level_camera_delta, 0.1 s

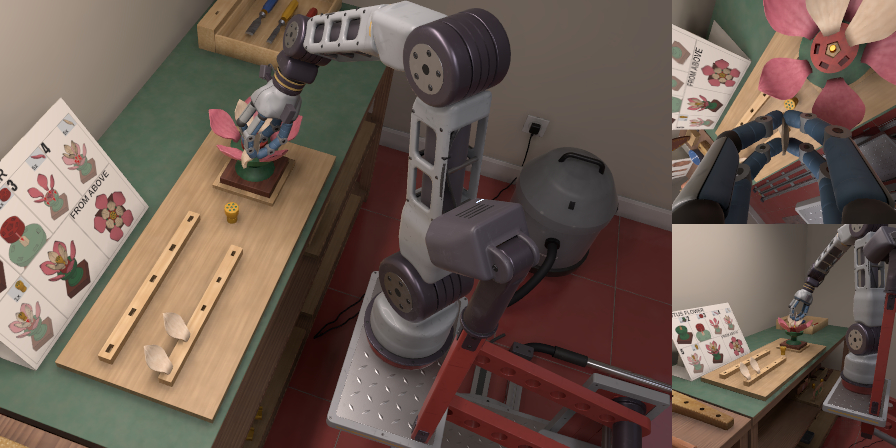R -76 930 934, -38 91 -16, 82 42 40, 0, tips 18 -7 146, 18 7 146, -18 7 146, -18 -7 147. Base. Camera 1147, 7 78 62, 100 -9 0

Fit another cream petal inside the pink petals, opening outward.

R516485542501542499500t500513494i500482490m500479489r500521489 B500500500
